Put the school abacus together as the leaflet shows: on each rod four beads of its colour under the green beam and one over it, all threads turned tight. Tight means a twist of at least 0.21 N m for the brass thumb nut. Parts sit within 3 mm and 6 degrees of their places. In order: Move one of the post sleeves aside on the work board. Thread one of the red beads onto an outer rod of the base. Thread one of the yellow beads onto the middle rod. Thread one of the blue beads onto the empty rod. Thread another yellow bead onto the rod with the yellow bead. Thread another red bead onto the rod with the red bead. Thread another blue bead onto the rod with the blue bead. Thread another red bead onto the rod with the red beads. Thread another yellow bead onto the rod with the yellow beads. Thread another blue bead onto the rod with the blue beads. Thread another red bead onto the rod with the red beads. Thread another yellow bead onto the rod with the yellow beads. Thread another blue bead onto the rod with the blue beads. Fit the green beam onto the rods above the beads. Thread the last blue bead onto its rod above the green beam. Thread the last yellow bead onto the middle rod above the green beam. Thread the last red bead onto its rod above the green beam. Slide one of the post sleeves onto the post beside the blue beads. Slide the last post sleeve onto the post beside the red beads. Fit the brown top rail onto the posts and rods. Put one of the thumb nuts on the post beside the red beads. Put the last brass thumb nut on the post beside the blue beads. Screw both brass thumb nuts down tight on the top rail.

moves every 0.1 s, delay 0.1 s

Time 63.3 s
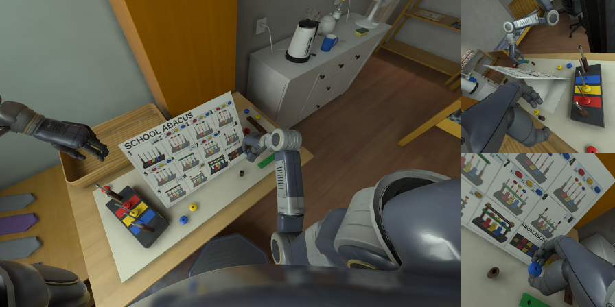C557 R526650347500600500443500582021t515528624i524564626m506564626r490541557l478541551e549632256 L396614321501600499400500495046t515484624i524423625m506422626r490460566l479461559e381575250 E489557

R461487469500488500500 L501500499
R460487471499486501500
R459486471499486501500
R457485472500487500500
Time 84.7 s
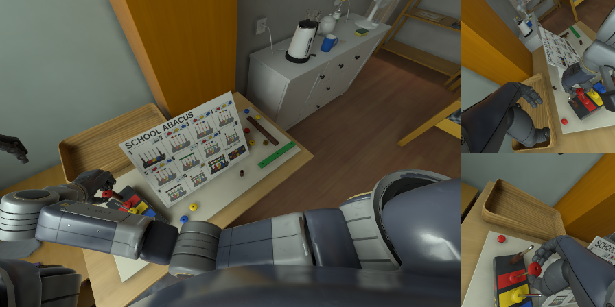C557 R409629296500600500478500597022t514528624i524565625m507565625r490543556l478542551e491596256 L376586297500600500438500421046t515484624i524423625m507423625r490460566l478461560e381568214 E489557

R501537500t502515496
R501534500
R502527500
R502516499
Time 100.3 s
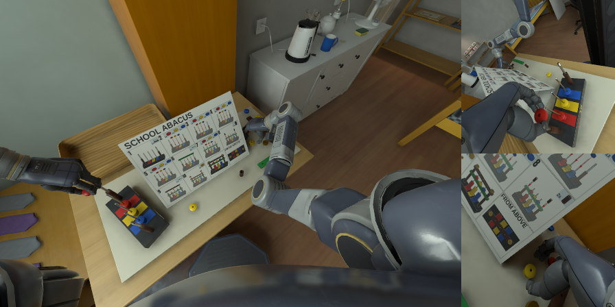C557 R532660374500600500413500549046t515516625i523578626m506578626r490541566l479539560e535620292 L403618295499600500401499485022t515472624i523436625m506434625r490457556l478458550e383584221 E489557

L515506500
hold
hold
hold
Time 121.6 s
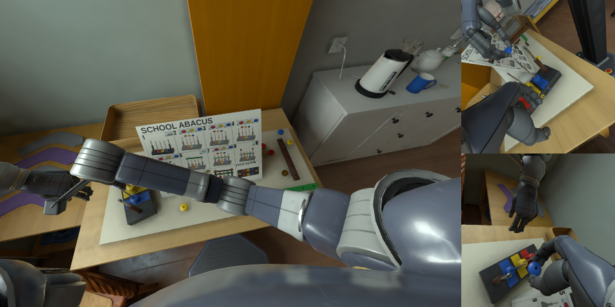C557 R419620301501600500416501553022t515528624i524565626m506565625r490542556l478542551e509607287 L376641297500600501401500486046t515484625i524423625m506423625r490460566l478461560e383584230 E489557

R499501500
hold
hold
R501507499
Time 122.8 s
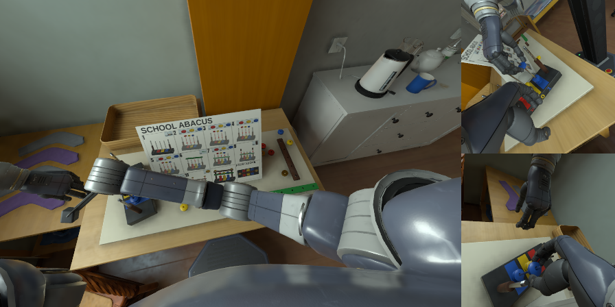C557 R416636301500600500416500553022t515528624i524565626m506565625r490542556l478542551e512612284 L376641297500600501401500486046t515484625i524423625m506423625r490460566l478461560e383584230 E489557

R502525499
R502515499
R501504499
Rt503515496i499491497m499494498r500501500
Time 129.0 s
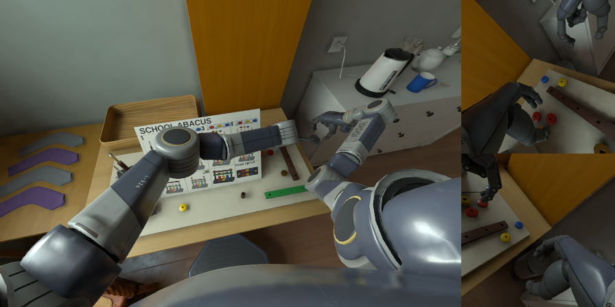C557 R606648373500600500445500584046t515516624i524577626m506578626r490540566l479539559e575616297 L554651357500600500481500402046t515484625i524423625m506423625r490460566l478461560e477581301 E489557

R500499499 L497519502
R499499499
hold
L498499499
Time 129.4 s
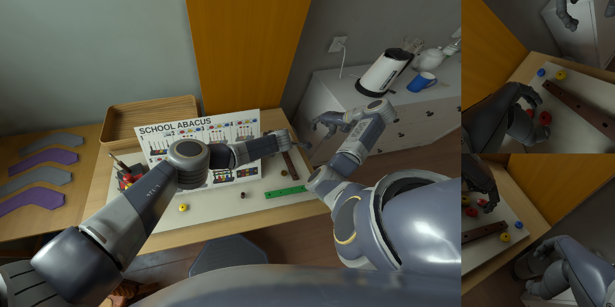C558 R605648373500600500445500584046t515516624i524577626m506578626r490540566l479539559e575616297 L553660359500600500483499401046t515484625i524423625m506423625r490460566l478461560e481585298 E489557

hold
hold
L498499498
R498499499
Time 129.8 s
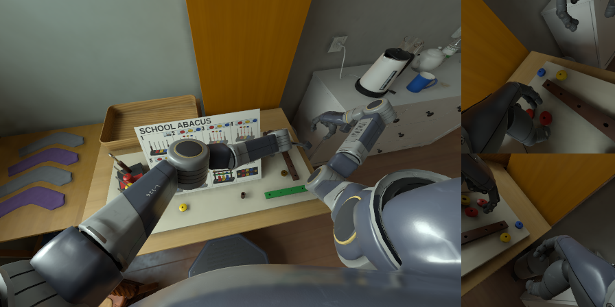C558 R605648373500600500445500584046t515516624i524577626m506578626r490540566l479539559e575616297 L553660359500600500483500401046t515484625i524423625m506423625r490460566l478461560e481585298 E489557

hold
hold
hold
L499506498t500491500i500509500m500509500
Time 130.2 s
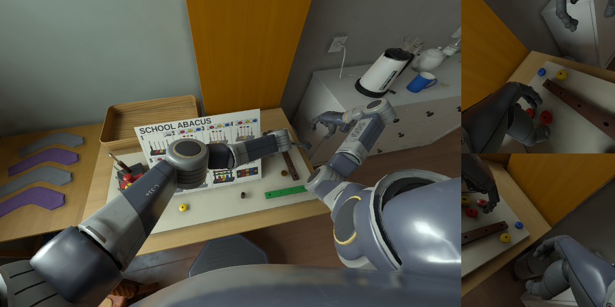C558 R605648373500600500445500584046t515516624i524577626m506578626r490540566l479539559e575616297 L552660359500600500483500401046t515484625i524423625m506423625r490460566l478461560e480585298 E489557

L499512498t500487500i500512500m500512500
L499512498t500487500i500512500m500512500
L499508499t500496499i500502499m500502499
L499504499t500493498i499503499m500503499r500500498l501499498
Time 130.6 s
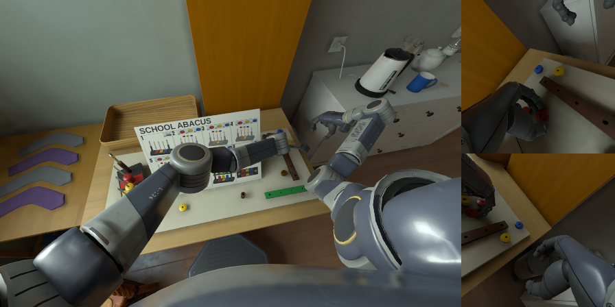C557 R605648373500600500445500584046t515516624i524577626m506578626r490540566l479539559e575616297 L553665359500600500483500401024t515473625i524435626m506434626r490460566l478461560e482587296 E489557

L498503498t500491497i499503499r500500497
Lt500490498m500505499r500500497l501500497
Lt501490497i500504499m500506498r500500497l500500498
Lt501489497i500505499r500500497l500500498
Lt501487497i499505499m499506498r500500497l500500498
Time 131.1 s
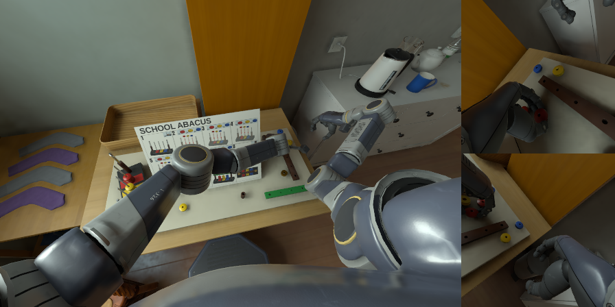C557 R605648373500600500445500584046t515516624i524577626m506578626r490540566l479539559e575616297 L553666359500600500483500401023t516472624i524435625m507434625r490460562l479461556e483587296 E489557

Lt500486497i499506499m499507498r500500497l501499498
L498498499t501485496l501499498
L498487498
L499473497i499507498m500508497r500499498l500500498
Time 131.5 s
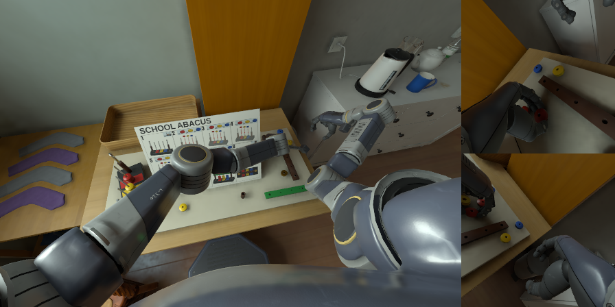C557 R605648373500600500445500584046t515516624i524577626m506578626r490540566l479539559e575616297 L552665359500600500483500401022t516471624i524435625m506434625r490460559l479460554e483587296 E489557

L500466493500501499500e485485513
R499499498 L501464486500503500500
L502462477500505500500r500499499l500499499
L503459470500506500500
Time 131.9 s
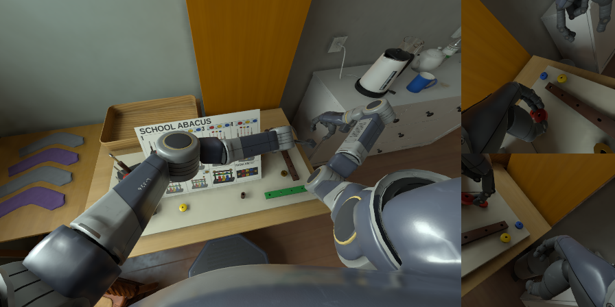C558 R605649373500600500445500584046t515516624i524577626m506578626r490540566l479539559e575616297 L553651355500600500480500402022t516471624i524435625m506434625r490459557l479460552e476582301 E489557

L503457467500507500500e485484510
R498499499 L503457466500507500500t500486496r499499499l500499499e489481509
R488502499500502500500 L503457466499507500500e492481507
R476506499500504500500 L504457466499507501500e496481505
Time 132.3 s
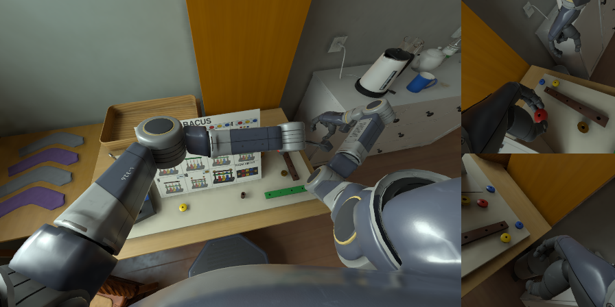C557 R605649373500600500445500584046t515516624i524577626m506578626r490540566l479539559e575616297 L554634343500600501472501404022t516471624i524435625m506434625r490458557l478458551e468575306 E489557

R465509499500505500500 L504456466500507500500e499481504
R458511500501506500500 L502457466500507500500e500482503
R456512500501506500500 L497458466499507500500e497482503
R458513499500506500500 L491459466499508500500e491480504
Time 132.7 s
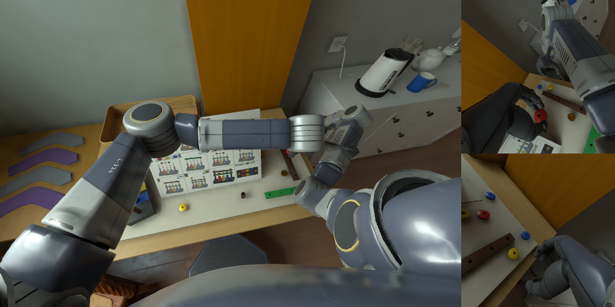C557 R591653373500600500451500587046t515516624i524577626m506578626r490540566l479539559e566622291 L556616328500600501462501408022t515471624i524435625m506434625r490458556l478458551e466567308 E489557

R469515499500504500500 L480463469500509500500e483484504
R482515500500502500500 L470469474500510501500e472490504
R492510500500501500500 L461479481499513500500e458495503
L454489488499515500500
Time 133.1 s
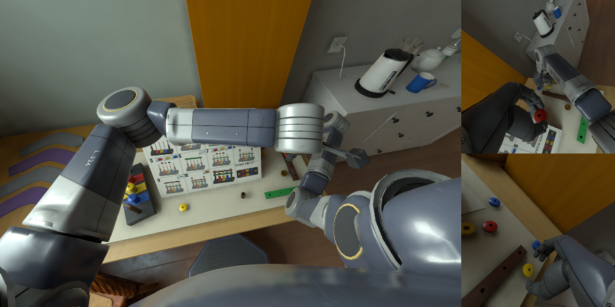C557 R578660374500600500457500590046t515516624i524577626m506578626r490540566l479539559e560626285 L546599314500600501448501415022t515471624i524435625m506434625r490458556l478458551e458561310 E489557

L449497494499515500500
L447503498499514500500e438513488
L446507501500512500500e436515481
L447508502500511500500e439515475
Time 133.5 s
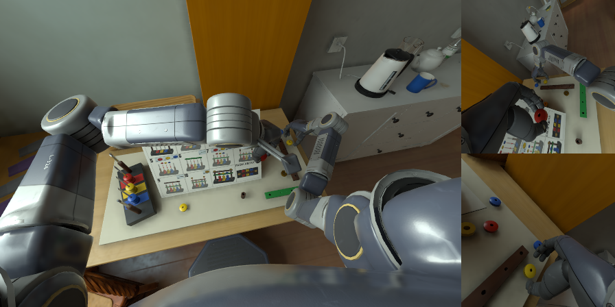C558 R578661374500600500457500590046t515516624i524577626m506578626r490540566l479539559e560626284 L527598312500600500432500426022t515471624i524435625m506434625r490458556l478458551e433564307 E489557

L447509502499511500500e441517468
L447508503499511501500e445517463
L447508503500510500500e450517457
L447509502500510500500
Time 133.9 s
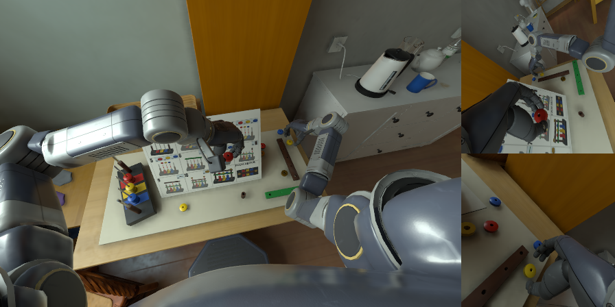C557 R578660374500600500457500590046t515516624i524577626m506578626r490540566l479539559e560626284 L504601314500600500421500439022t515471624i524435625m506434625r490458556l478458551e407570294 E489557

L447509502500511501500
L447508503500511501500
L447508504500511500500
L447509503500511500500e482511458
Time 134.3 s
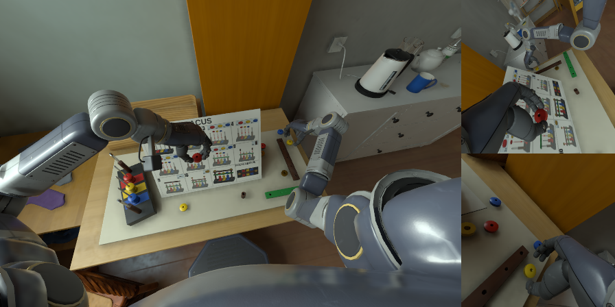C557 R578660374500600500457500590046t515516624i524577626m506578626r490540566l479539559e560626284 L478606316500600500411500454022t515471624i524435625m506434625r490458556l478458551e391578273 E489557

L447509503500511501500
L447508503500511501500
L447508503500511501500
L447509503500511501500e496502481
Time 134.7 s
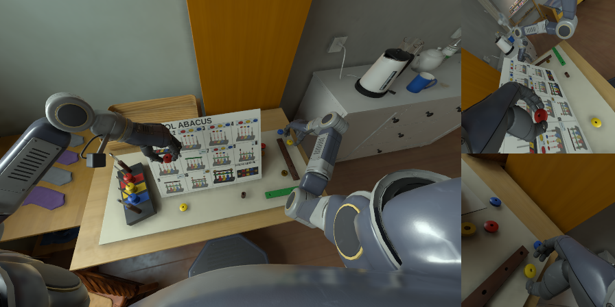C557 R578660374500600500457500590046t515516624i524577626m506578626r490540566l479539559e560626284 L455610317501600500405501469022t515471624i524435625m506434625r490458556l478458551e385583256 E489557

L448509503501511501500e496498486
L448508503501511501500e497497491
L447508503500511501500e497495497
L447508503500511500500e497492500
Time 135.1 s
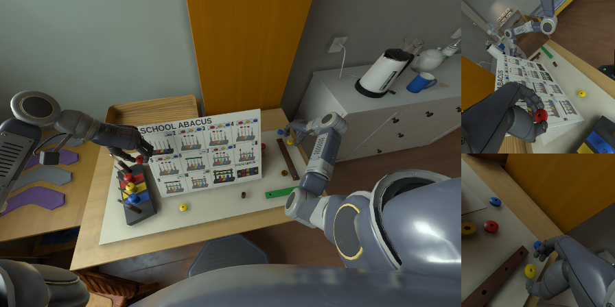C557 R578660374500600500457500590046t515516624i524577626m506578626r490540566l479539559e560626284 L434613319500600500402500483022t515471624i524435625m506434625r490458556l478458551e383584249 E489557

L448508503500511500500
L451509503500511501500
L462511502500509501500
L476511501500506501500
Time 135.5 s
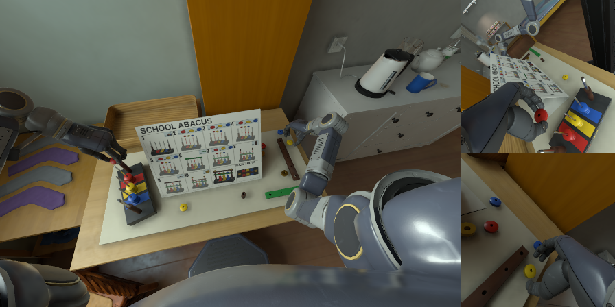C557 R578660374500600500457500590046t515516624i524577626m506578626r490540566l479539559e560626284 L409618320501600500400501501022t515471624i524435625m506434625r490458556l478458551e382581250 E489557

L489507500
L497502499
hold
hold
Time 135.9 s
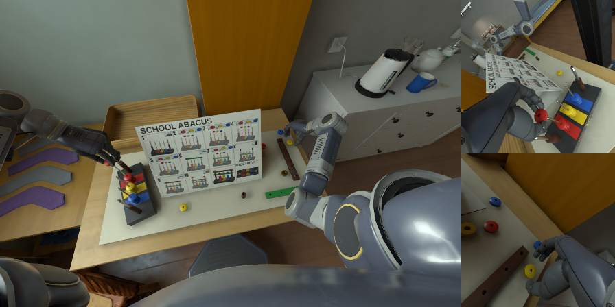C557 R578660374500600500457500590046t515516624i524577626m506578626r490540566l479539559e560626284 L404621321501600500400501504022t515471624i524435625m506434625r490458556l478458551e383581251 E489557

Lt502486496i499508497r500499500
hold
L502499500
R501500500
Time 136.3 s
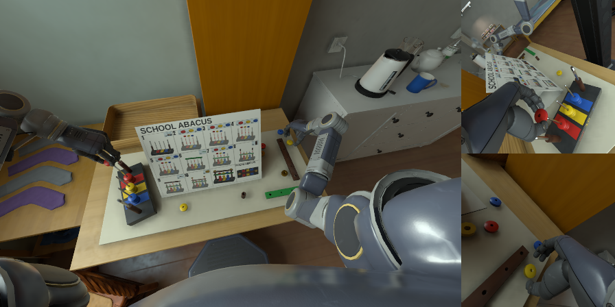C557 R578660374500600500457500590046t515516624i524577626m506578626r490540566l479539559e560626284 L404621321500600500400500504022t515472624i524436625m506434625r490457556l478458551e383581251 E489557

L502499500
hold
hold
hold
L500508498e500501499
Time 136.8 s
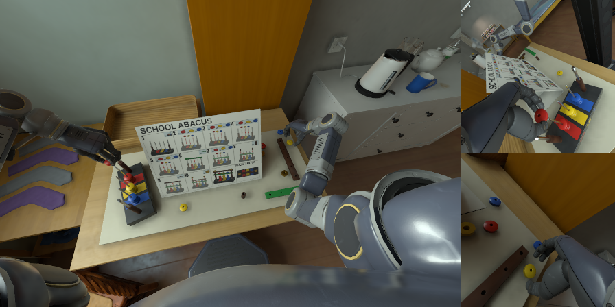C557 R578660374500600500457500590046t515516624i524577626m506578626r490540566l479539559e560626284 L405621321500600500400500504022t516472624i524436625m506434625r490457556l478458551e383581251 E489557

L500515497e501504497
L501515497
L501512499
L500517499
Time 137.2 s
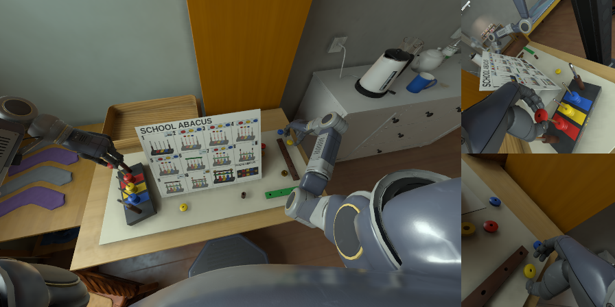C557 R578660374500600500457500590046t515516624i524577626m506578626r490540566l479539559e560626284 L405626320500600500400500504022t516472624i524436625m506434625r490457556l478458551e383583250 E489557

L501524499
L501530499
L501534499e505511500
L501532499
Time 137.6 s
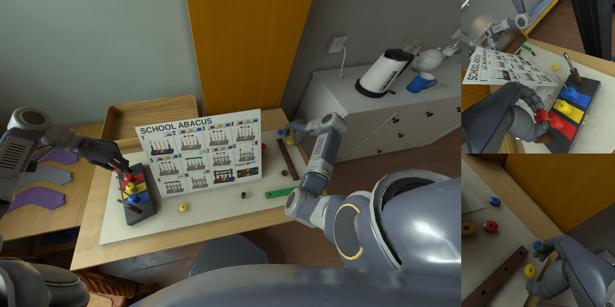C557 R578660374500600500457500590046t515516624i524577626m506578626r490540566l479539559e560626284 L405636321500600500400500504022t516472624i524436624m506434625r490457556l478458551e385588250 E489557

R501499499 L501526499
L501514499
hold
hold
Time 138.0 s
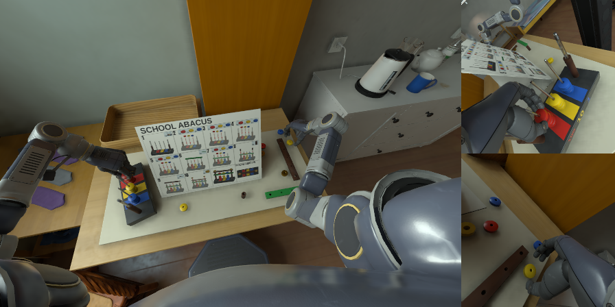C557 R578660374500600500457500590046t515516624i524577626m506578626r490540566l479539559e560626284 L405647321500600500400500504022t516472624i524436624m506434625r490457556l478458551e387591251 E489557

hold
hold
R500507499t500509500i500491500m500491500 Lt500493498i499503499m500503499
R500514499t500512500i500487500m500487500 Lt500501500i500501500m500501500
